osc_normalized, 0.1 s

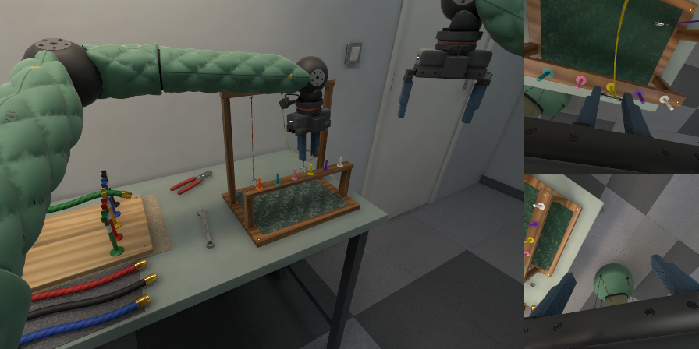R 776 -148 327, 0 0 -100, 0 -100 0, 110. L 834 108 173, 0 -7 -100, 74 -68 4, 31. Camera 151 27 490, 83 26 -49, 30 -95 0

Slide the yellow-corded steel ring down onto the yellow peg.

[0.000, 0.000, 0.000, 0.000, 0.000, 0.000, -1.00, -0.014, -0.018, -0.002, -0.021, 0.039, 0.034, 0.53]
